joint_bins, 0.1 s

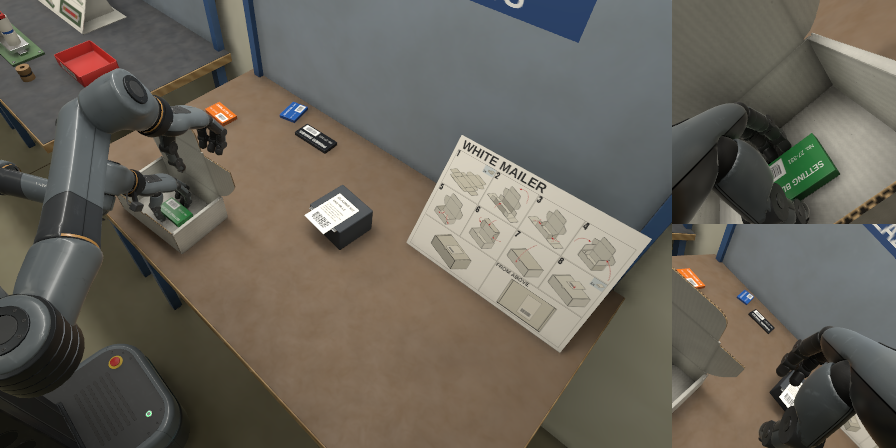R joints 34 82 -28 135 63 -70 47, 527 -211 1211, 0 0 -100, 97 25 0, 52, tips 17 13 123, 27 81 125, 6 81 124, -16 81 121. L joints 15 15 -56 90 -15 -71 71, 508 8 879, 1 0 -100, -99 -10 -1, 55, tips 16 -10 123, 27 -82 124, 6 -82 125, -16 -82 121. Torso joints 816. Base. Camera 284 -877 1811, 42 46 -78, 74 -68 0

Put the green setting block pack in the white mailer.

128 128 128 128 128 128 128 137 128 128 128 128 128 128 128 128 128 128 128 128 128 128 128 128 128 128 128 176 128 128 128 128 128 128 128 128 128 128 128 128 128 128 128 128
